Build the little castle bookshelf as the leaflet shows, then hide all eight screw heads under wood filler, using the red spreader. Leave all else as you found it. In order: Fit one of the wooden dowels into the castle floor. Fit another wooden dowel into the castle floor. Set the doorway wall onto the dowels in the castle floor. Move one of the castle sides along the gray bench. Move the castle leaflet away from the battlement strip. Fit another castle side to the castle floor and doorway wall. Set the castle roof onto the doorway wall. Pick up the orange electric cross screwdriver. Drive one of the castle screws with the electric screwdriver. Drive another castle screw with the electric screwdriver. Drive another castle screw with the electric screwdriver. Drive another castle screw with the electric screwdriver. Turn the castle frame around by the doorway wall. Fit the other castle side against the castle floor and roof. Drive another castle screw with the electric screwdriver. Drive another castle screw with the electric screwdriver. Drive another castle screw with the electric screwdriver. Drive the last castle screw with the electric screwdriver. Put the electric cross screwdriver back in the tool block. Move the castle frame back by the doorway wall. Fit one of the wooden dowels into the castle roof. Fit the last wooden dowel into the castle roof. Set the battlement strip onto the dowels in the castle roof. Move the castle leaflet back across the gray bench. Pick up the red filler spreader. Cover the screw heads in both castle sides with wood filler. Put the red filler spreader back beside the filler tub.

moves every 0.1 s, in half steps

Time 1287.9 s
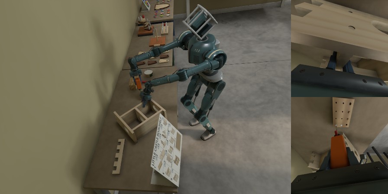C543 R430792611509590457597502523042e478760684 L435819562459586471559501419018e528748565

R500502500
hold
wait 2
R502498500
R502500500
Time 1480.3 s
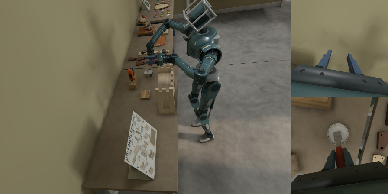C543 R459810708489599497477501597025e517725755 L461712583401494509509499600050e552715512

R513518504
R519508505
R521502505
R521502505
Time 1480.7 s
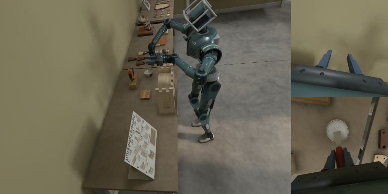C543 R463812709488599496477501597025e519726757 L461712583401494509509499600050e552715512

R521498505
R517480503
R511462502
R506460501
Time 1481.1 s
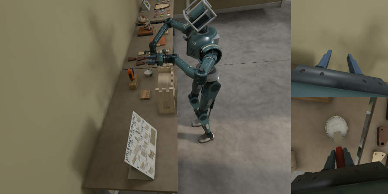C543 R466808710488599496477501597025e523725759 L461712583401494509509499600050e552715512

R504472499
R500484500
hold
hold
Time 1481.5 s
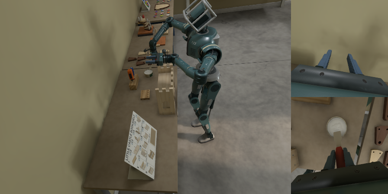C543 R467804710489599496477501597025e524724760 L461712583401494509509499600050e552715512

hold
R496498503502498502500
R491496506507496505500
R481494509514492510500
R476490512521488515500
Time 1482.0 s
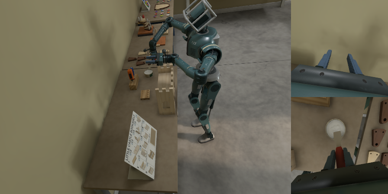C543 R465804711485599501474495596025e523724760 L461712583401494509509499600050e552715512

R470488513525484516500
R466486516525484518500
R467486518525484518500e484488487
R466486516525484518500
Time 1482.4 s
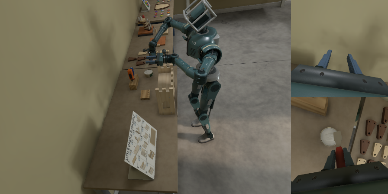C543 R458801714472594517465474590025e520722757 L461712583401494509509499600050e552715512

R466484514526484520500
R468484514526484520500
R468484516525484518500
R466484516525484518500
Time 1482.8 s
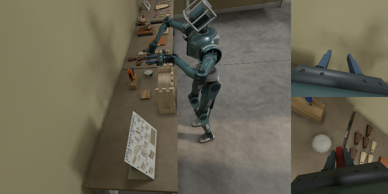C543 R451798718456585530460452578025e517722755 L461712583401494509509499600050e552715512

R466484516527484518500
R468484514527484518500
R468484514525484518500
R468484514525484518500
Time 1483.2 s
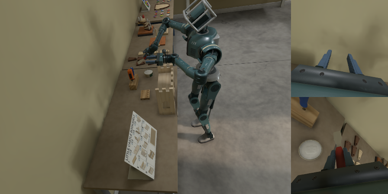C543 R444794721442571539459433562025e515722753 L461712583401494509509499600050e552715512

R470484513523484518500
R471484511521486517500
R481488507516490511500
R489494504511494506500
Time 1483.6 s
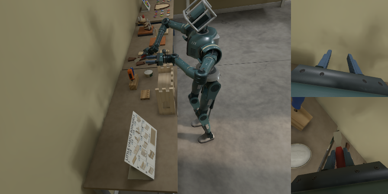C543 R438791723430558543462420546025e514722752 L461712583401494509509499600050e552715512

R494496501
hold
R500498500500500502500
R500500500
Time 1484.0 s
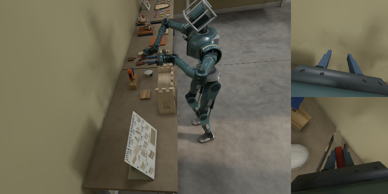C543 R437791723429555543463418544025e514722752 L461712583401494509509499600050e552715512

R500502500500500500500
R500500500
B495499506
B487496516
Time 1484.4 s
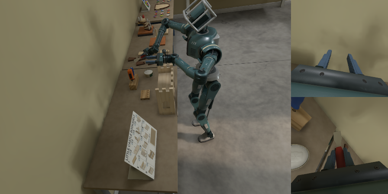C543 R437791723429556543462418544025e514722752 L462712582401494509509499600050e553715512

B478493527
B469490538
B461487548
B454485557
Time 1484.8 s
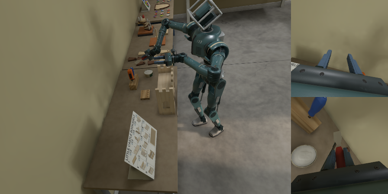C543 R441791712425556535458418539025e513722749 L480712575400494498498499600050e578715515

B448482565
B443480571
B440478576
B438478579
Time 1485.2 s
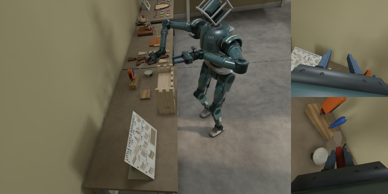C543 R451791693419555519451418530025e514722744 L518712567403494478478499597050e626715529

B437478579
B437477579
B439477577
B443479572
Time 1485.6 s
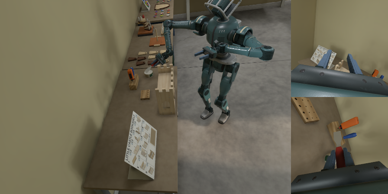C543 R467791675417555499445418518025e516722739 L562712568411494455455499589050e676715556

B447482567
B452484560
B458486552
B466489542
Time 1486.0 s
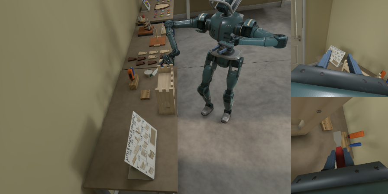C543 R482791663418555484443418507025e519722736 L595712576420494440440499580050e709715585

B475492532
B484495521
B492498510
hold
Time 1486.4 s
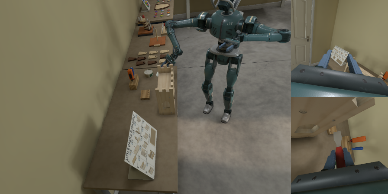C543 R488791660420555478443418503025e520722735 L607712581425494434434499575050e720715597

hold
hold
hold
hold
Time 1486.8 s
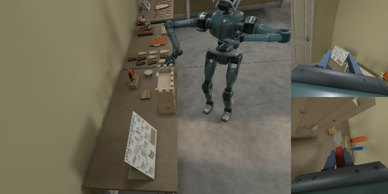C543 R488791660420555478443418503025e520722735 L606712580425494434434499575050e720715597

R511494504
R524486508
R545470513
R558460517500502500500
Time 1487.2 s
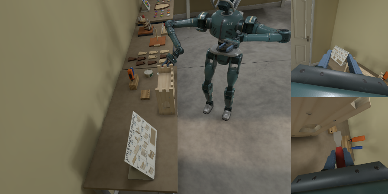C543 R493788661420555478443418503025e520722736 L606712580425494434434499575050e720715597

R549460502500504500500
R532468482500504500500
R513482482
hold
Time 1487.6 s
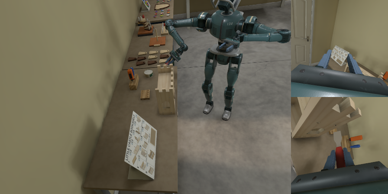C543 R501781660419556480443418505025e520719734 L606712580425494434434499575050e720715597

hold
hold
R500500500
hold
hold
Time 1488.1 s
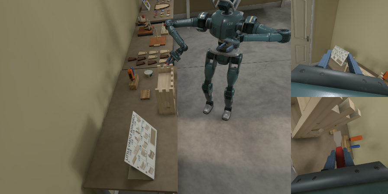C543 R501781660419556480443418505025e520719734 L606712580425494434434499575050e720715597

R500500498
hold
hold
hold
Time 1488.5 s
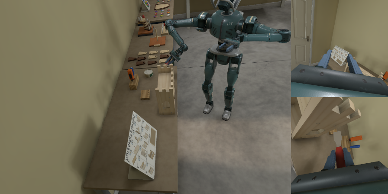C543 R501781659419556480443418505025e520719734 L606712580425494434434499575050e720715597

R498502488
R494504475
R497502472
R503496479
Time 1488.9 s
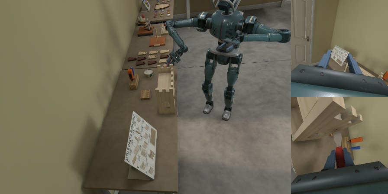C543 R500781655419556480443418504025e520719730 L606712580425494434434499575050e720715597

R510492486
R513490492
R515488493
R515488493
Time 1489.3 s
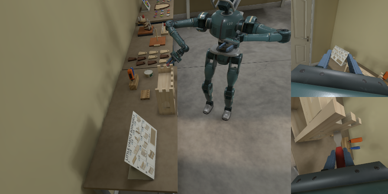C543 R503779654419556481443418505025e520719727 L606712580425494434434499575050e720715597

R515488493
R517488495
R519486505498496500500
R519486517496494501500
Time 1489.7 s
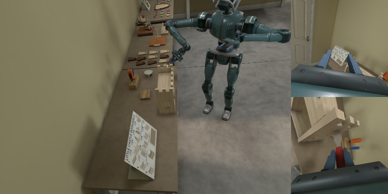C543 R506777654419555479443418504025e520718727 L606712580425494434434499575050e720715597

R515490530494490501500
R514494532492488501500
R510496521494492501500
R503498508
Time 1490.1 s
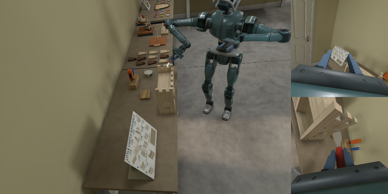C543 R509776659421554472443418504025e520718736 L606712580425494434434499575050e720715597

hold
hold
R512508498502502500500
R527518491502504500500
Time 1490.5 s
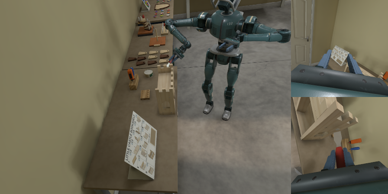C543 R510777659420554473443418504025e520719735 L606712580425494434434499575050e720715597

R541528481504506499500e502502431
R545532476506508499500
R530518473
R514504473
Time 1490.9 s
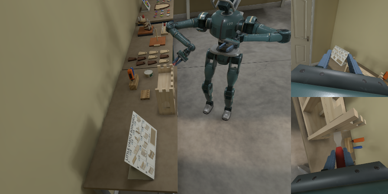C543 R518781653419555478443418504025e521720721 L606712580425494434434499575050e720715597

R507494483
R511490492
R515488493
R517488493
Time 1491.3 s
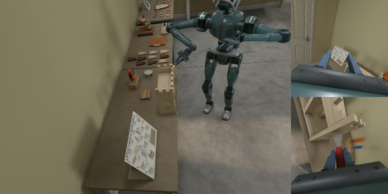C543 R520780652419555479443418505025e522719717 L606712580425494434434499575050e720715597

R517488493
R515488495
R517488505498496500500
R519486517496494501500
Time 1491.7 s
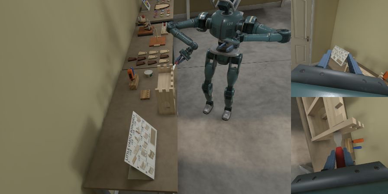C543 R524777652420555477443418504025e522718716 L606712580425494434434499575050e720715597

R517488530494492501500
R514492532492488501500
R510496521494490501500
hold
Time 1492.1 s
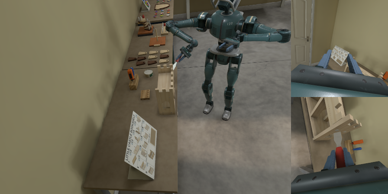C543 R527776658421553469443418504025e521718723 L606712580425494434434499575050e720715597

hold
hold
R494532503502504500500
R485566509504506499500
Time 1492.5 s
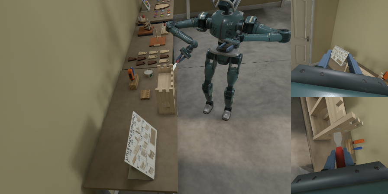C543 R526780658421554471443418504025e521719722 L606712580425494434434499575050e720715597

R469586509504504501500
R455590510502504500500
R447594509e499550516
R444594507500502500500e500560522
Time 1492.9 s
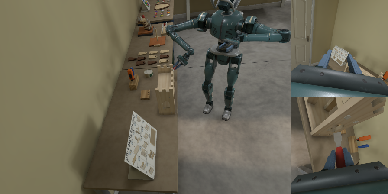C543 R516800660420554474443418505025e521729723 L606712580425494434434499575050e720715597

R444594505502502500500e503560518
R444592505
R447592501
R455588498
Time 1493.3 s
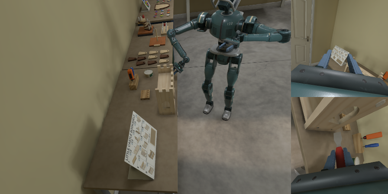C543 R504820661419554476444418504025e522740724 L606712580425494434434499575050e720715597

R469570495
R481546495
R491522495e504518501
Re502510502
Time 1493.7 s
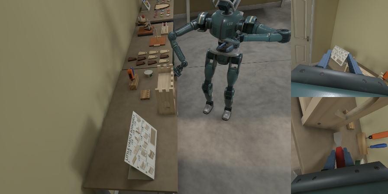C543 R500829660420554475443418504025e523746721 L606712580425494434434499575050e720715597

hold
hold
R498500486
R496500474
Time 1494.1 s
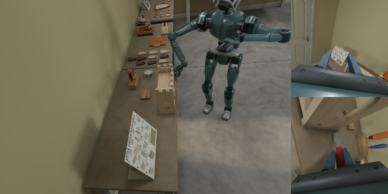C543 R500829658420554475443418504025e523746721 L606712580425494434434499575050e720715597

R497500472
R502496477
R508492486
R513490494
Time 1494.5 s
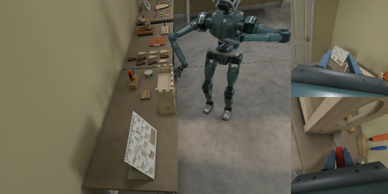C543 R500828654419554476443418504025e524746717 L606712580425494434434499575050e720715597

R515488493
R515488493
R517488493
R517488495
